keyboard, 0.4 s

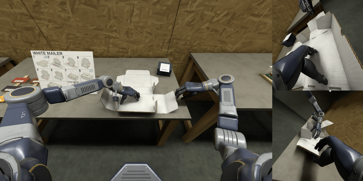R 280 509 405, -44 89 5, -89 -45 11, 26, tips 15 26 124, 24 67 125, 6 68 125, -10 40 66, -22 39 60. L -43 578 423, 2 100 1, -96 3 -29, 96, tips 16 16 122, 21 -103 125, 3 -111 123, -13 -107 121, -28 -103 103. Base. Head 0 48. Camera 590, 0 74 67, 100 0 0

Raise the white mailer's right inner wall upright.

R> a5 f8 j1 x1 ring 0 0 1 little 1 0 0 L> x3
